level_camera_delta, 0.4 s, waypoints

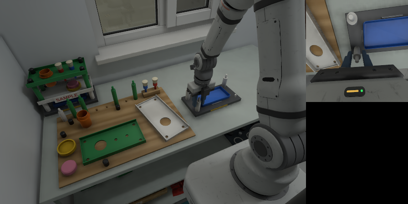R 183 605 620, 0 100 -1, 93 0 36, 32. Base. Camera 674, -3 69 72, 100 5 0

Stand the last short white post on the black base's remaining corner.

R500475500499500500500 B501500500
